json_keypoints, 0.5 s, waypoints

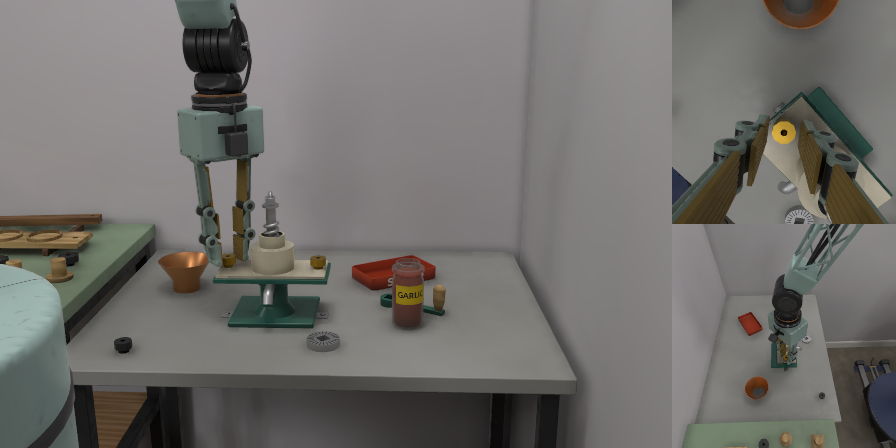R 498 -628 124, 0 0 -100, -9 -100 0, 37. Base. Camera -550 45 512, 72 -64 -27, -66 -75 -1
{"arm": {"points": [498.5, -628.3, 244.2, 501.1, -600.1, 124.1, 495.9, -656.5, 124.2]}, "base": [0.0, 0.0, 0.000]}

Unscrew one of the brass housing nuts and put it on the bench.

{"arm": {"points": [498.6, -628.4, 244.1, 517.6, -607.4, 124.1, 479.4, -649.2, 124.2]}}
